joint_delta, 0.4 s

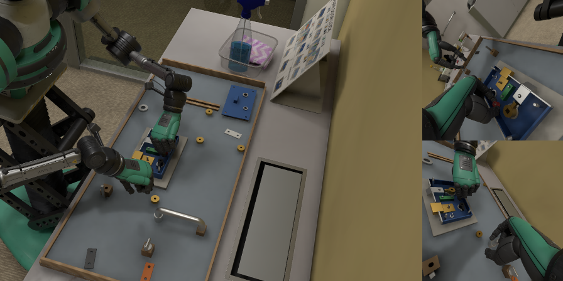R joints 40 72 -47 123 63 -51 13, 451 -205 862, 0 1 -100, 82 58 1, 10, tips 15 29 125, 15 64 126, 6 43 74, -10 41 66, -22 40 59. L joints 35 17 -37 96 59 -82 -66, 456 -4 802, 19 -4 -98, 24 97 1, 2, tips 15 -32 124, 16 -55 126, 7 -45 63, -10 -43 56, -22 -42 51. Torso joints 245. Base. Camera 766 -883 1838, -13 68 -72, 96 27 8

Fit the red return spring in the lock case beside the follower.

R500500500500500500500501t500500500i499499500m500500500r500500500l500500500 L494501498494498508492498t501488496i502512495m500500500r500500500l500500500 B500500500
